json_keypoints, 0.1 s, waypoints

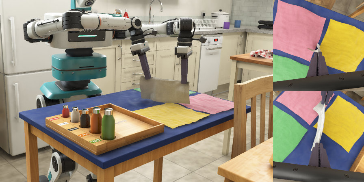R 408 200 129, 25 19 -95, 62 -78 0, 2. L 548 310 128, 4 3 -100, 62 -78 0, 2. Base. Camera 1704 -692 480, -81 52 -26, 53 85 3
{"right": {"points": [379.0, 176.8, 243.4, 401.6, 208.9, 129.4, 415.3, 191.5, 129.4]}, "left": {"points": [543.3, 306.5, 247.4, 555.4, 301.3, 127.6, 541.5, 318.8, 127.5]}, "base": [0.0, 0.0, 0.000]}

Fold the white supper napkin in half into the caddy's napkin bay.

{"right": {"points": [379.2, 177.5, 243.5, 401.8, 208.7, 129.3, 414.8, 192.3, 129.3]}, "left": {"points": [544.4, 305.0, 247.4, 555.6, 301.3, 127.6, 543.0, 316.9, 127.6]}, "base": [2.8, 0.0, -0.019]}
